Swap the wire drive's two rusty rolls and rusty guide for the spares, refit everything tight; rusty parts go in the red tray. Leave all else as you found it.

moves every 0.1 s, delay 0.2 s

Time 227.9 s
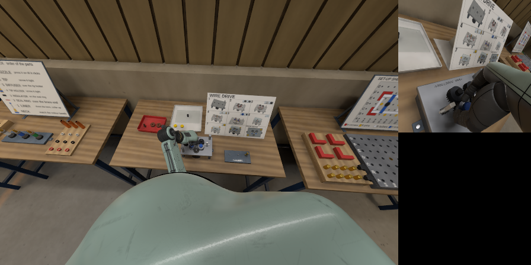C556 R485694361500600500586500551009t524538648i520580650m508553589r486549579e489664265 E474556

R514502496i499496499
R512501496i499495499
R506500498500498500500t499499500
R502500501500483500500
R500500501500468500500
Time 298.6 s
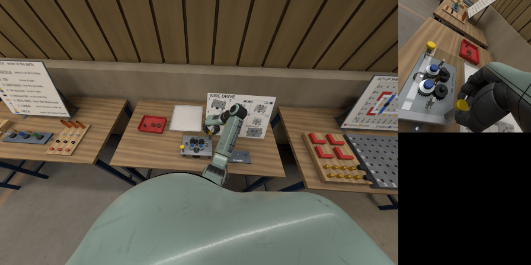C556 R521683377500600500407500537019t519538648i531576650m508575650r486551568e518651296 E474556

R500504499500516500500
R500501499500529499500
R500501499500539499500t503514497i499492498r500501500
R500501499500543500500
R500500498500542500500
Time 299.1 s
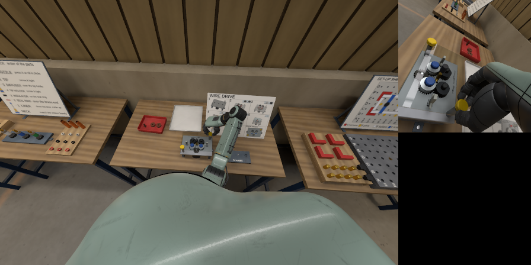C556 R521686377500600500417500555019t519538648i531576650m508575650r486551568e514656288 E474556

R499501498500540500500
R499501499501539500500
R499501499501537499500
R499501499500535499500
R499501499500535499500
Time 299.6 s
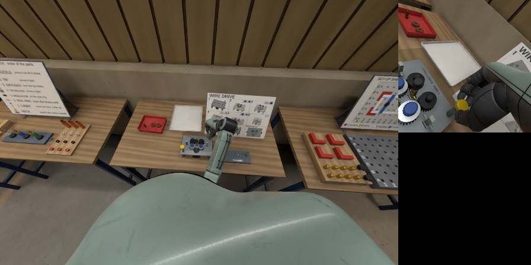C556 R521686376499600500472500596019t519538649i531576650m508575650r486552568e506661275 E474556

R499500499500535499500
R499499499500535500500
R499499499500535500500
R499499499500536499500
R499498499500529499500
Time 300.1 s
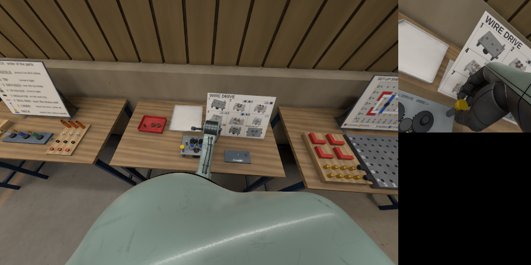C556 R521686376499600500537500593019t520538649i531576650m508575650r486552568e500663269 E474556

R499498500500515499500
hold
hold
Rt502511497i499493498m500494498
Rt501504499i499497499m500498499
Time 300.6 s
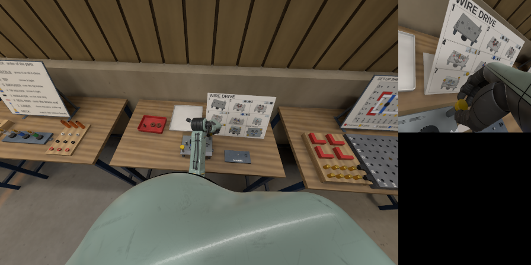C556 R521686376500600500571500570019t520538649i531576650m508575650r486552568e497663272 E474556

Rt500499500i500501500m500501500
hold
Ri500501500
Rt500499500i500501500m500501500
Rt500497500i500502500m500502500
Rt500495500i500504500m500505500
Rt500497500i500503500
Rt500498500i500501500m500502500r500498504
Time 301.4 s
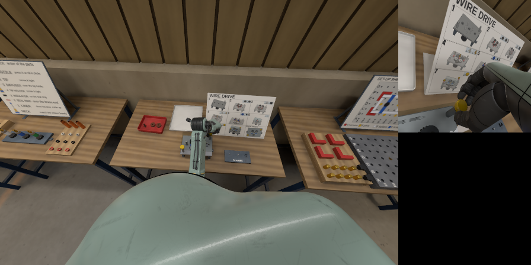C556 R521686376500600500571500571024t519535649i532579650m508578650r486552568e497663273 E474556

R500500499500498500500i499499500r500497507
R500500500500487500500r500497508
R501501501500473500500r500499507
R501500501500466501500r500500505
R501500501500465501500
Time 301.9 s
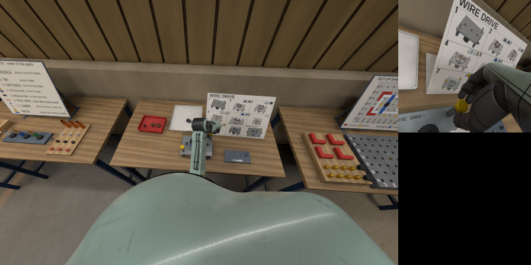C556 R521686376500600500564500576030t519531649i531581650m508581650r486549574e498663271 E474556

R499500497501473500500
R494501490501487500500
R495501488
R503501491m500497499
R510501492m500493498
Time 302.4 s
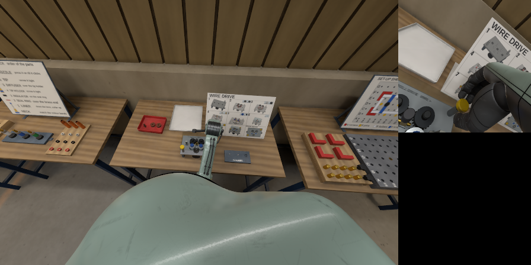C556 R520686375500600500520500598032t519531649i531582650m508583651r486549579e500664267 E474556

R514501490i499494499m500491498
R514501501i498490498m500492498
R513502522i497485497m500497499
R505501528i498486497m500501500
R494500516i500496499m500503501
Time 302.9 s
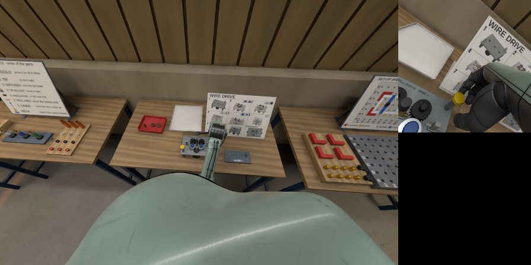C556 R524686373500600501519499598033t519531649i532589651m508579650r486549579e501664266 E474556

R486500504i501502501
R483499501t504505499i501504501m500501500
R483500504t508506500i500504501
R484500509t510509499
R486500500t510512499
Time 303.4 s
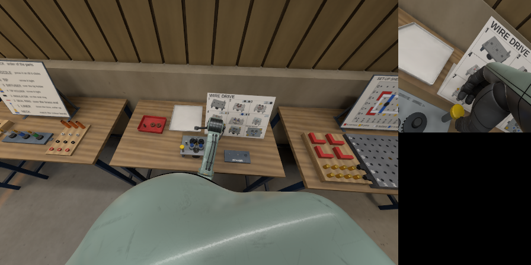C556 R522686380500600500519500598035t513525649i531579650m508581650r486549579e501662273 E474556

R489500477t506514498
R496500469t500505499
R506499483t497498500
R514501494t496496501
R517502497m498486497
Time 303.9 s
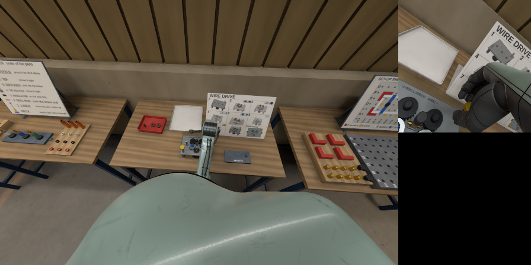C556 R516686374500600501519499598029t523536648i531581650m509588652r486549579e499664265 E474556

R516502494m498484496
R516501490m499485496
R514501500i498492499m500489496
R512502522i498486498m500498499
R505501529i498486498m501505502
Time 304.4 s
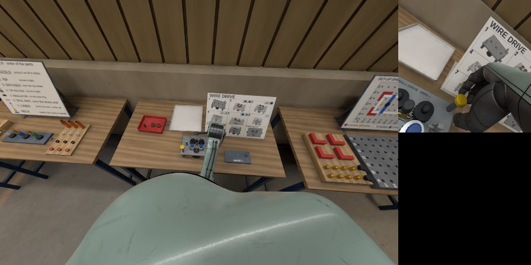C556 R523686372500600501519499598034t520532649i533591651m507578649r486549579e501664265 E474556

R494500517i500496499m501506502
R486500504i500502500
R483499500
R482500504t509505499m500501500
R483500509t511508499i500501500
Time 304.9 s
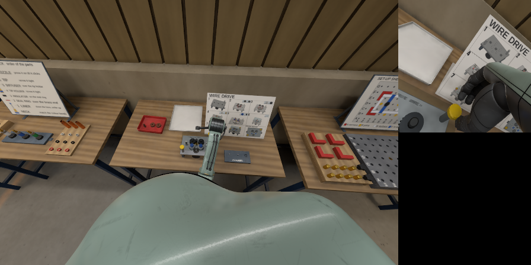C556 R523686380500600500519500598032t512528649i530578649m509580649r486549579e502662273 E474556

R486500500t510512498
R489500477t506513498
R497500469t500504499
R507499482t497498501
R514501495t496496501m499492498
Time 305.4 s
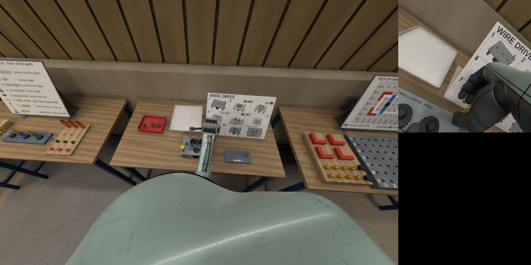C556 R516687376500600500519500598027t523535648i530580650m509581650r486549579e500663268 E474556

R517502498m498486497
R516501494m498484496
R516501489m498486496
R514501499i499493499m499489496
R512501522i498487498m500497499
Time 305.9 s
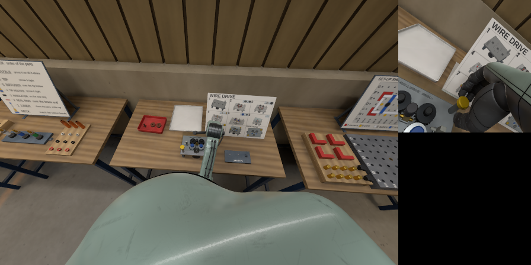C556 R521686373500600501519499598034t520532648i532587651m508584651r486549579e501664265 E474556

R505501529i498486498m501504502
R494501517i499496499m501506502
R486500504i500501501
R483499501i500503501
R482500504t508506500
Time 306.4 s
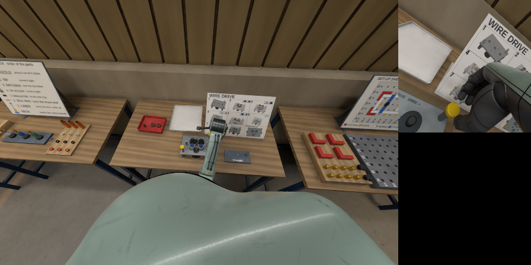C556 R525687380500600500519500598031t516528649i530577649m508578649r486549579e502662273 E474556

R483501509t510509500i500501500
R486501499t510512499
R489500477t506513499
R497500469t501505499
R507499483t497498500
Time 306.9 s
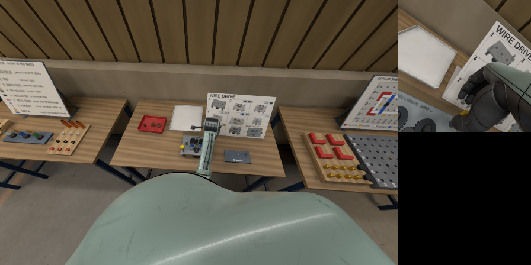C556 R517687379500600500519500598028t523533649i530580650m508580649r486549579e500663268 E474556

R514501495t496496500
R517502497m498486497
R516501494m498484496
R516500490m498485496
R514501500i499492499m499489497
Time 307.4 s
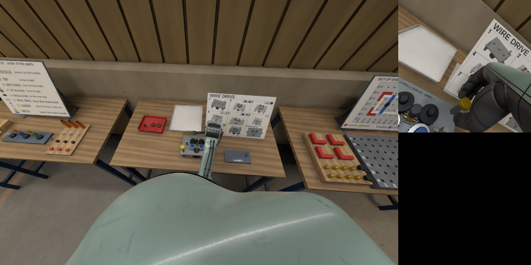C556 R520686373500600501519499598034t520532648i531583650m509589651r486549579e500664265 E474556

R511502522i498486498m500497499
R505501529i498487497m501505501
R494500516i499496499m501506502
R486500503i500502501m500505502
R483500501m500502501
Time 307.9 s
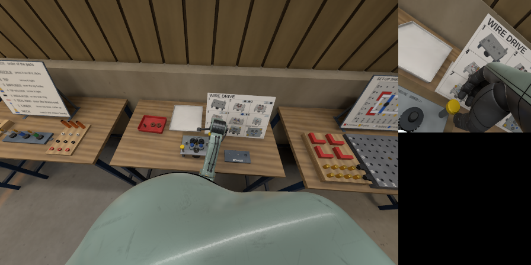C556 R526687380500600500519500598027t519530649i531578649m508576648r486549579e503662273 E474556

R483500504t508506500i500503500
R483500509t510508500i500501500
R486500500t510512499
R489500477t506513498
R497500469t500504499
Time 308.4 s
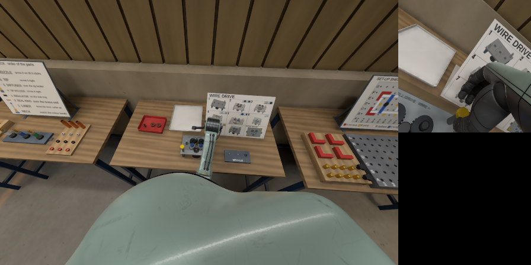C556 R518687382500600500519500598037t518524650i530580650m508580650r486549579e501662274 E474556

R507499483t497498500
R513501498t496496501
R514503507m498486497
R510502509m498485496
R506500506m499490497
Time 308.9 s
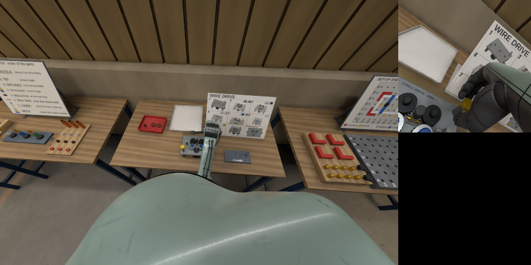C556 R518686374500600501519499598033t521533648i530580650m509590652r486549579e500664266 E474556

Rm500496498
R500500501m501503501
Rm501504502
Rm500504502
Rm500502500
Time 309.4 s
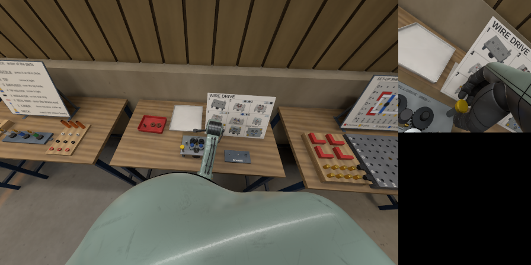C556 R521687377500600500519500598028t520532649i530580650m508577648r486549579e501663269 E474556

R499499499
R495499494
R492500488
R499500489
R508500492m500495499
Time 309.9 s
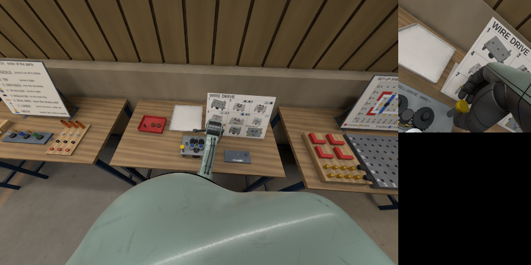C556 R520687376500600500519500598030t520532649i530580650m508581650r486549579e501664268 E474556

R513501491m500492498
R514501491499500500500i499493498m500491498
R514501509i498488498
R511501528i497484497m500499500
R501500525i498489498m500502501
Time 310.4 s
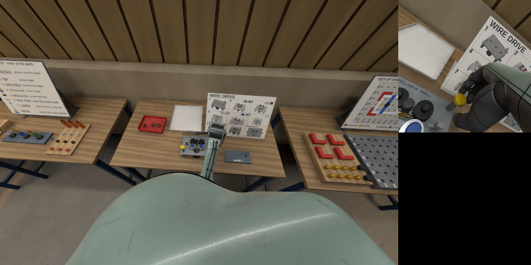C556 R524686372500600501519499598035t520532649i533592651m508580649r486549579e501664265 E474556

R490500510i500499500
R485500502i501504501
R483500502t506505500m500501500
R483500506t509507500
R484500508t511510499
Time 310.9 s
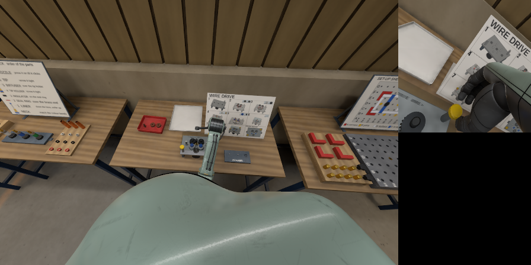C556 R523687380500600499519500598033t512526649i530578649m508580650r486549579e502662273 E474556

R487500491t509513498
R492499470t504511498
R501499473t499501500
R510500490t496497500
R515502497t496496501m499488497
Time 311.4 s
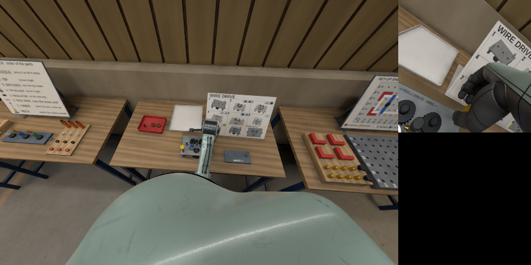C556 R516687375500600500519500598027t523535648i531580650m509584651r486549579e500664266 E474556

R517502496m498484496
R516501493m498484495
R515500491m499486496
R514501508i497491499m499490497
R510502528i497485498m500501501
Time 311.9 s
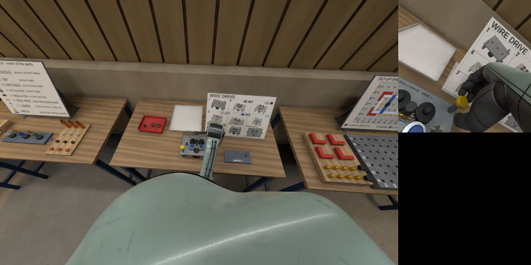C556 R522686372500600501519499598034t520532649i533588651m508582650r486549579e501664265 E474556

R501501526i498489498m501506502
R491500511i500499500m501507502
R485499502i501503500
R483500501t506505499
R485500504t509507499i500502500
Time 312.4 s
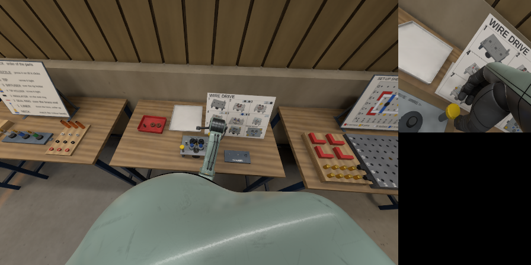C556 R524687380500600499519501598031t514528649i530577649m508579649r486549579e502662273 E474556

R489500505t511510499
R494500498t509512498
R497500489t506513498
R503499488t502509498
R508499494t498501500
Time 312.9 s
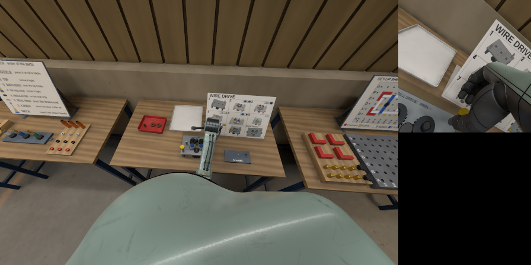C556 R519687380500600500519500598032t522529649i530581650m508581650r486549579e501663272 E474556

R507501499t496496501
R505501500500498500500t496495501
R502500500500486500500t497496501
R500500500500473500500
R501499500500472500500t499499500
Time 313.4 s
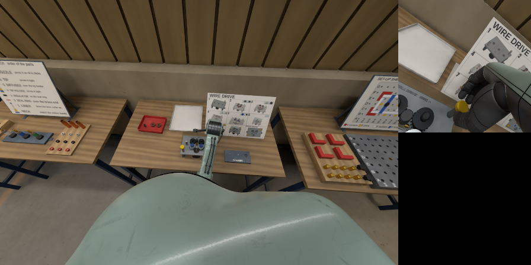C556 R521687377500600500518500598028t521533648i530581650m508581650r486549579e501663269 E474556

R501499500500484500500
hold
hold
R499500500
hold
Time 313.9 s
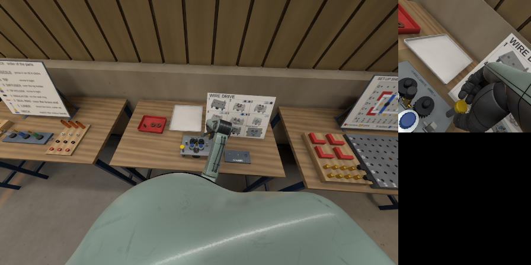C556 R521687377500600500484500599030t519531649i530581650m508581650r486549579e504662272 E474556

Rt500501500m500499500
Rt500504500i500497500m500496500
Rt500505500i500496500m500495500
Rt500504500m500495500
Rt500499500i500496500m500495500
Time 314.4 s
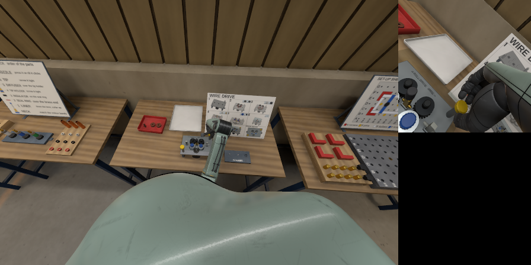C556 R521687377500600500484500599028t519532648i530580650m508579650r486549579e504662272 E474556

Ri500496500m499500500
Rt500501500i500501500m500499500
Rt501514497i499496499m500494498r500500499
Rt503526492i499490496m500488495r500500496
hold
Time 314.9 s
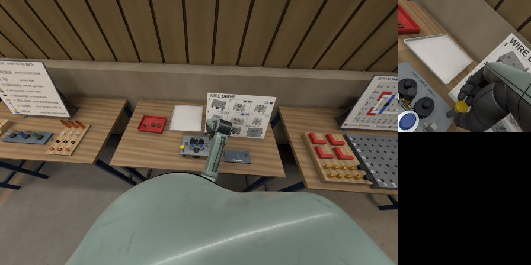C556 R521687377500600500484500599023t519533649i531576650m508575650r486549579e504662272 E474556

R500500500500501500500t503527491i498488496m499487494r500500496
R500499500500508500500t503526491r500500497
R500499500500517500500r500501497
R500499500500522500500r500501497
R500500500500523500500
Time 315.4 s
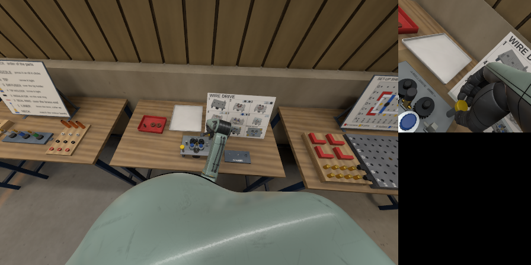C556 R521687377500600500493500600018t519537648i530575649m508574649r486549574e503663271 E474556

R500500500500523500500r500501497
R500499500500523500500
R500499500500523499500r500501497
R501500500500522499500
R501500500500522500500
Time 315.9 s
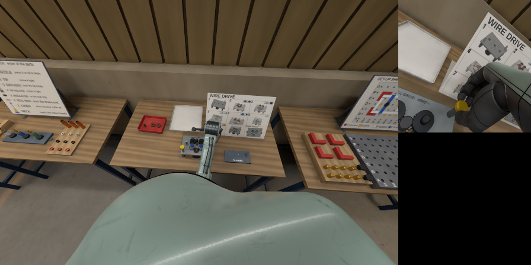C556 R521687377499600500536500593018t518537648i530574649m508574650r486551569e500663269 E474556

R501499500500523500500t506528490i498488496m499486494r500501499
R501499500499523500500t508531488i498486495m499484492
R501499500499523500500t510535486i497484495m499482492
R500499500500523500500t511536485i497484494m499482492
R500499499500523499500
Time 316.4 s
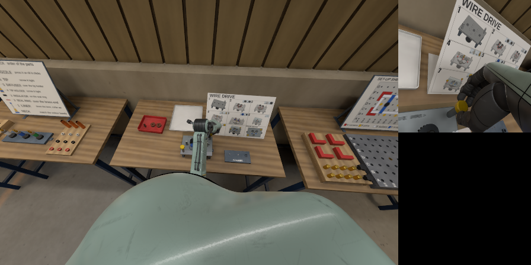C556 R521687377500600500568500573017t515537648i531574649m507573649r486552567e498663272 E474556

R501499499499520500500
R501499500499516500500
R501499500499510500500t513535485i496483493m501485492
hold
hold
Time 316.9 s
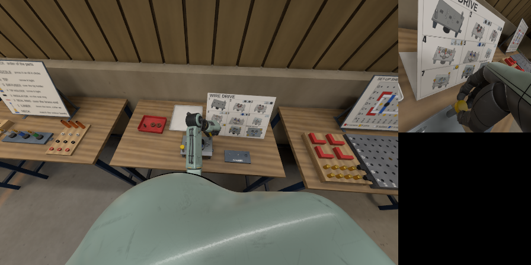C556 R521687376500600500591500540015t514538647i532574649m506571649r486552567e495660280 E474556

Rt514536484
Rt512531488i497484494m500488494
R500499502500501500500t504513496i499493498m500495498
Rt499500500i500499500m500501500
R499499502500501500500t499500500i500501500
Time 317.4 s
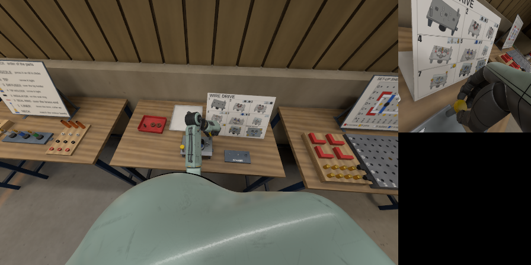C556 R521687376500600500592500539015t516538648i531575649m508570648r486552567e495660280 E474556

R499499501500502500500t501500500m500501500
Rt501500500i500501500m500501500
R499499501500501500500t501499500i500502500m500502500
Rt502495500i500506500m500507500r500499502
Rt504495500m500509500r500497507
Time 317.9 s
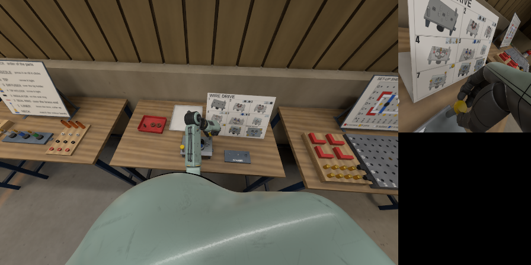C556 R521687376500600500593500536020t514535648i531576649m507573649r486552567e495660281 E474556

Rt505497500r500497508
R500500499i499500501m501502501r500498508
R500499499t502498501i499501501m501502501r500499506
R500493499t500495501i500505500m500505501
R500485499t500492500i500508499m500509500
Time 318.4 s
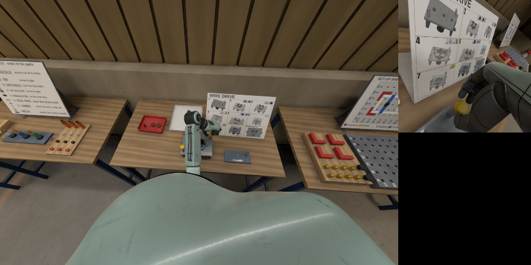C556 R521686377500600500593500536032t519530648i531582650m508582649r486549576e495660281 E474556

R500474496500495500500t500490500i500510500m500510500
R499464490500489501500t500491500i500509500m500509500
R499460479500482501500
R498462469499477500500
R498471470499479500500
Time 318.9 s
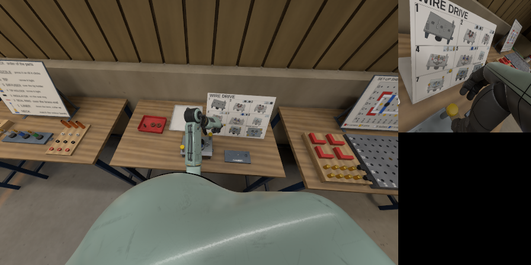C556 R521675374500600500590500543055t519519649i531593650m508593650r486548579e495660281 E474556

R498481477500485500500
R499490488499492500500
R500497497499497500500
hold
hold
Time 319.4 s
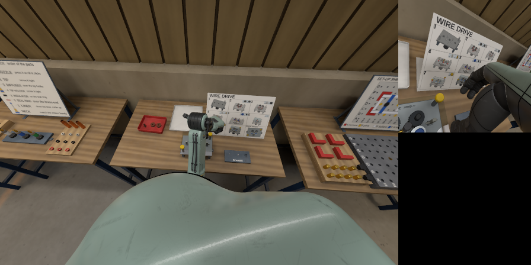C556 R520661362500600500572500569059t519517649i531596650m508596650r486548579e497662274 E474556

hold
hold
hold
hold
hold
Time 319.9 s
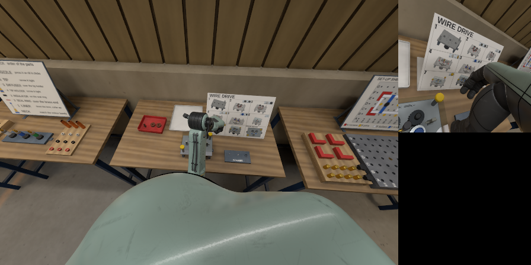C556 R520661362500600500572500569059t519517649i531596650m508596650r486548579e497662274 E474556

hold
hold
hold
hold
hold
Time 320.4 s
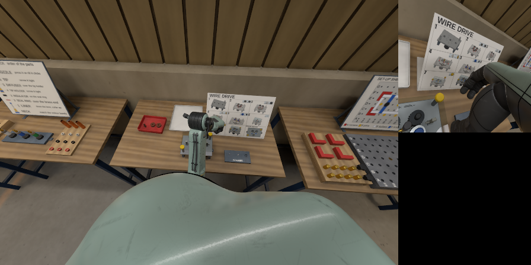C556 R520661362500600500572500569059t519517649i531596650m508596650r486548579e497662274 E474556

hold
